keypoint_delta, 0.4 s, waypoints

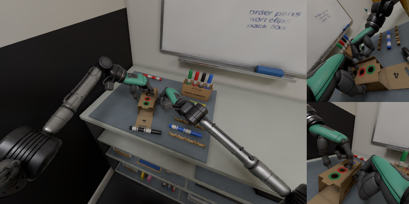R 25 432 456, -56 74 38, 3 -44 90, 0, tips 21 44 80, 17 48 125, 6 44 74, -10 40 66, -22 39 60. L -37 414 464, 26 97 4, -95 26 -17, 33, tips 14 -13 125, 15 -78 125, 6 -44 73, -10 -40 65, -21 -39 59. Base. Head -2 36. Camera 490, 0 69 72, 100 0 0

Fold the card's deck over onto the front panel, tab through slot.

R499500500500500500500500500t500500500i500503501m500500500r500500501l500500500 L501501500506497501492501499t501495499i501504500m500500495r500499495l501499496 B500500500
